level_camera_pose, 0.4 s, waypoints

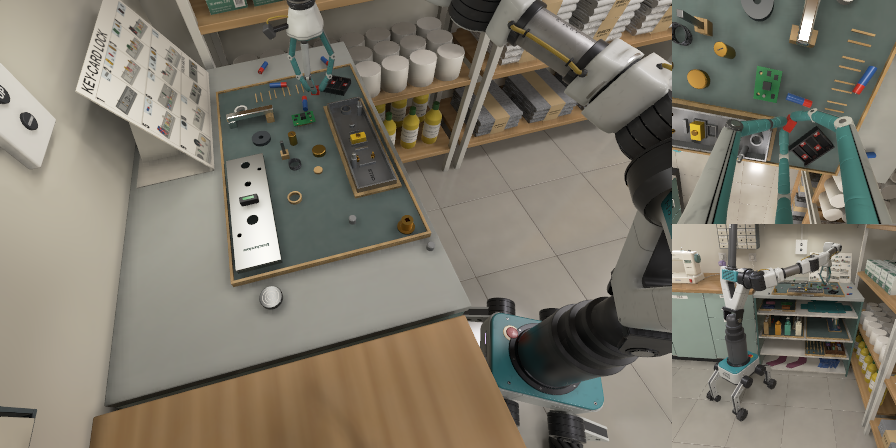R -94 534 752, 0 100 0, 8 0 100, 12, tips 0 -1 199, 15 9 199, -16 9 199. Base. Camera 1466, -6 84 53, 100 7 0
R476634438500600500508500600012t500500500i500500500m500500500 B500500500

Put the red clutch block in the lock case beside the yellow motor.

R479631435500600500536500593000t500502499i493496498m508497498
